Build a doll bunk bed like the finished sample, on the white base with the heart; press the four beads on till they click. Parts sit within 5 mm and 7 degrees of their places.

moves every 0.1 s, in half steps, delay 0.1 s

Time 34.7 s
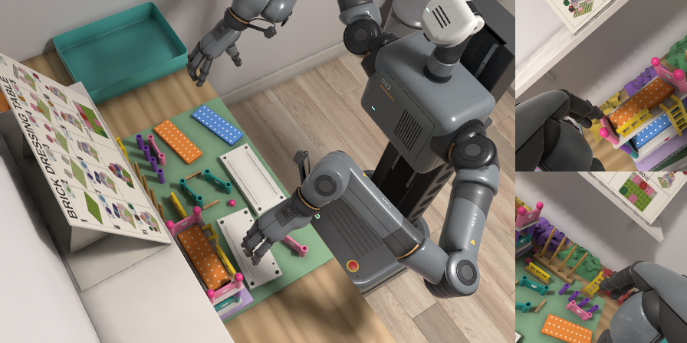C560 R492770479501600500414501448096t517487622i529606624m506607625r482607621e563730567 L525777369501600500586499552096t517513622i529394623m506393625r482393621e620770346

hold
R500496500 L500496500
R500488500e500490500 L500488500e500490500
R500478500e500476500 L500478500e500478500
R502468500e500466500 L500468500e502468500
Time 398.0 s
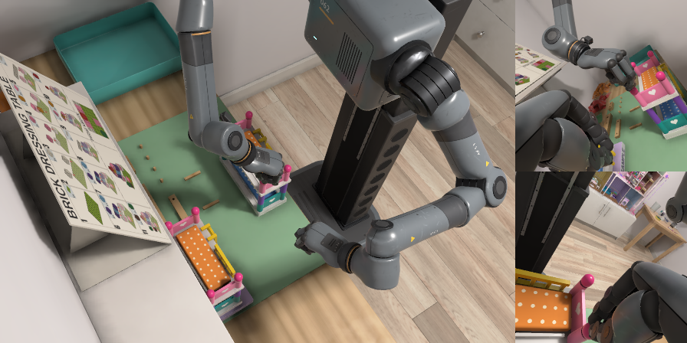C560 R524799419500600499600500504000t517540623i524551625m506547623r487541563e482695479 L549791372474594522574534442000t517458624i524446624m506450624r487459561e645766398

R500482500
R500472500t501507499i500497499
R500466500t501508498
R500468500t501509497i500496498m500499499
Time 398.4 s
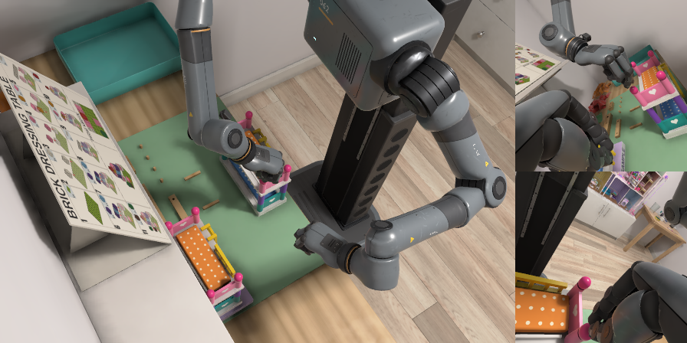C560 R524795419500600499600500504000t517540623i524551625m506548624r487541563e482692481 L548791372474594522574534442000t517458624i524446624m506450624r487459561e645766398

R500472500t501509497i500495498m500498499r500500499
R500484500t501510496i500494497m500497498
R500494500t501510496
Rt501510497r500500498
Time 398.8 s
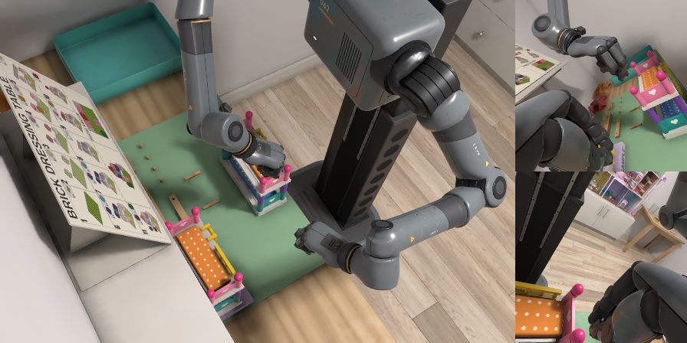C560 R524790419500600499600500504000t517542623i524551624m506548623r487541562e483689482 L548791372474594522574534442000t517458624i524446624m506450624r487459561e645766398

Rt500501500i500498500m500501501r500500497
Rr500501498
Rm500501500
Rr500500501
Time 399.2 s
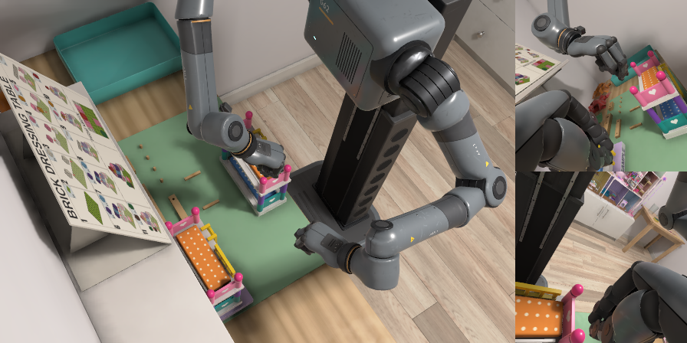C560 R524790419500600499600500504000t517541623i524552625m506549624r487541559e483689482 L548791372474594522574534442000t517458624i524446624m506450624r487459561e645766398

R498500500i500498499
Rr500499501
Rm500499500
Rr500500501
hold
R497498505500502500500t500500499i500500499m500501500 Lt500499499i500501500m500499500
R489492514500508498500t500489501i501511502m500513502r500499502 Lt500511501i501490502m500488502r500501502
R477486527501516496500t500475501i502526501m500523501r500499504 L500500500t500526501i502477501m500473501r500501505
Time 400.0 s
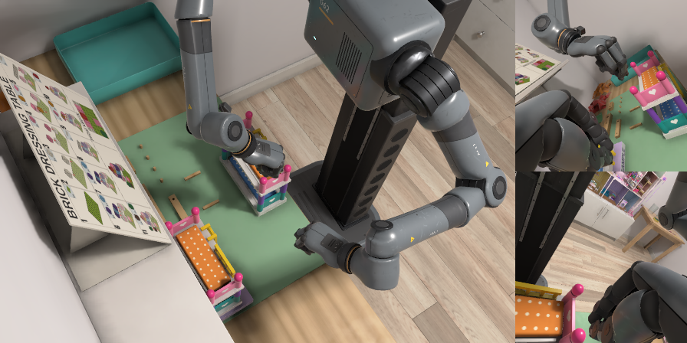C560 R523790419500600499600500503000t517540623i524553625m506550624r487541561e482689484 L548791372474594522574534442000t517458623i524445625m506449624r487459561e645766398

R464486544501522494500t500470500i502526500m500532500r500499505 Lt500532500i503474500m500470500r500501505
R451490559498528492500i502520498m500524499 Li502479499m500477499
R444494568498532492500t500489499i501511498
R441494573498534492500t500496500
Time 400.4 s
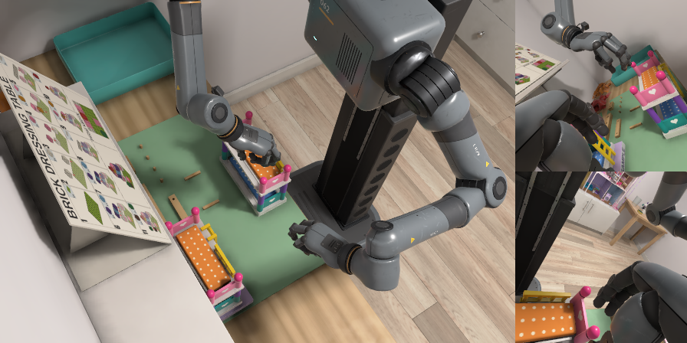C560 R516787428504600499599496488050t517513624i526579625m506581625r487540566e477687495 L549791372474594522574534442051t517487624i527420625m506419625r487460566e645766398

R441496573498534490500i500503500
R441498571498534490500
R441500571498534492500e495524619
R439500571498534492500e504532624
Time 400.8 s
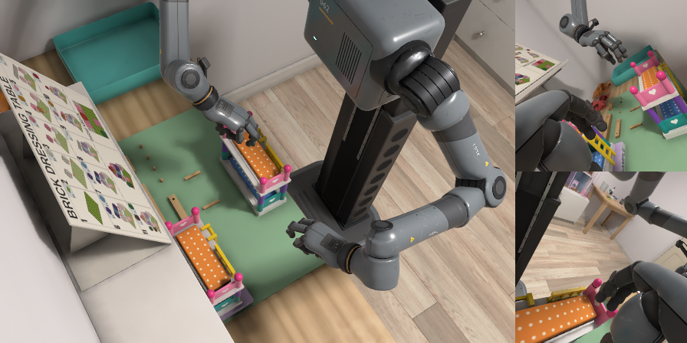C560 R503786443510599495592489463060t516509624i527585624m506585624r487540566e473687519 L548791372474594522574534442060t517491623i527416625m506415625r487460566e645766398

R439502573496536493500e516536623
R439502573496536493500e527530613
R441502573496534493500e534524601
R441502573495534493500e542512589
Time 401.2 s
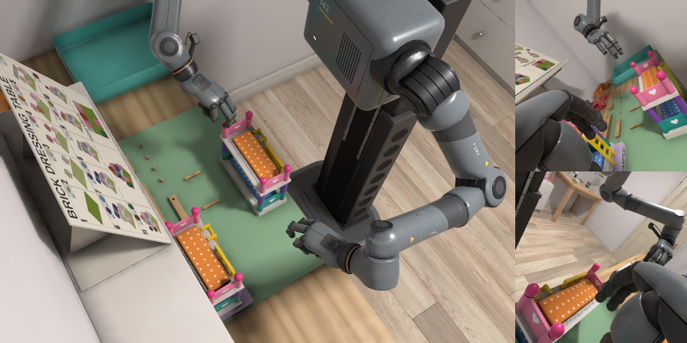C560 R490786458514598489578483440060t516509624i527585625m506585624r487540566e476694546 L548791372474594522574534442060t517491623i527416625m506415625r487460566e645766398

R441504573495534495500
R441504571495534495500
R441506573493536495500 L500500500
R441508573493536495500
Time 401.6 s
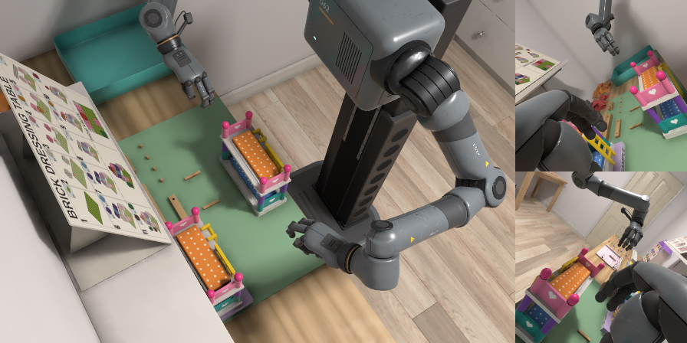C560 R478787474514597482559477423060t516509624i527585625m506585624r487540566e485696563 L548791372474594522574534442060t517491623i527416625m506415625r487460566e645766398

R443508572493534495500
R443508571493534495500
R445512564493532497500
R454514554494528499500
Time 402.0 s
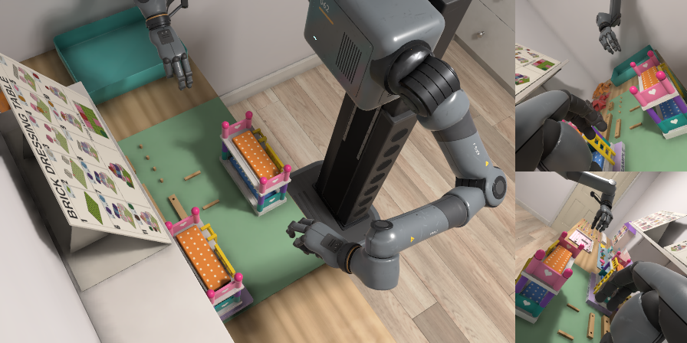C560 R465788489512595473536470412060t516509624i527585625m506585624r487540566e494697573 L548791372474594522574534442060t517491623i527416625m506415625r487460566e645766398

R467516541496522499500
R479516529498514498500
hold
R498502500
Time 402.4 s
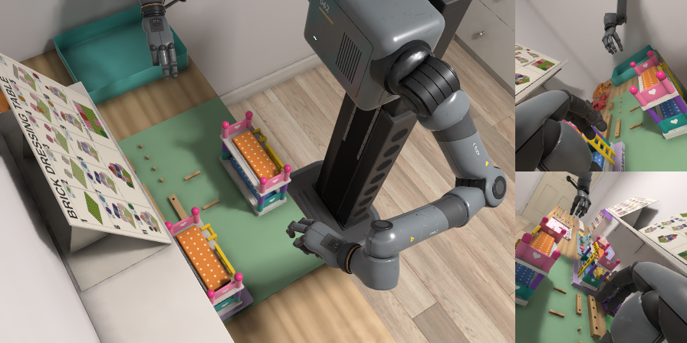C560 R457792499508594467520466408060t516509624i527585625m506585624r487540566e497698575 L548791372474594522574534442060t517491623i527416625m506415625r487460566e645766398

hold
hold
hold
hold
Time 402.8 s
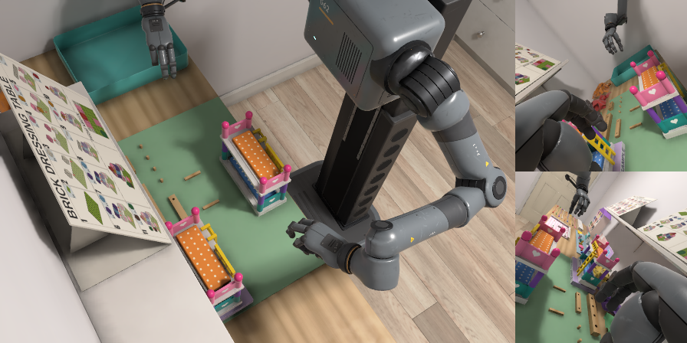C560 R457792499508594467520466408060t516509624i527585625m506585624r487540566e497698575 L548791372474594522574534442060t517491623i527416625m506415625r487460566e645766398

Rt500498500i500502500m500497499
Rt500493500i501508501m500481492
Rt500485500i501515501m500465475
Rt500482498i501516499m500465459
Rt501486498i501511498m500479465
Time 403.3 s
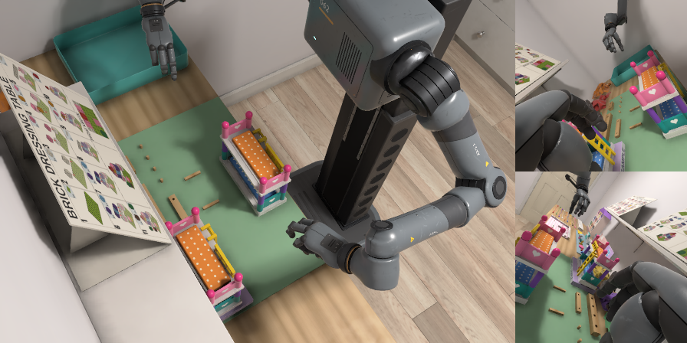C560 R457792499508594468520466408063t516498624i528598626m506557607r487540566e497698575 L548791372474594522574534442060t517491623i527416625m506415625r487460566e645766398

Rm500493480
Rm500497493
Rt500499500m500500495
Rm500500496
